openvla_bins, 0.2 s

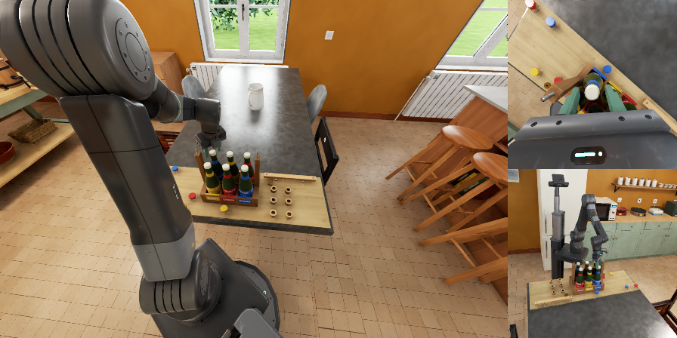R -184 -79 751, -16 50 85, 78 -47 42, 48. Base. Head -49 48. Camera 763, 0 -67 -74

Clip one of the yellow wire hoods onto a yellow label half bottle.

126 111 108 128 129 129 121 128 128 128 128 128
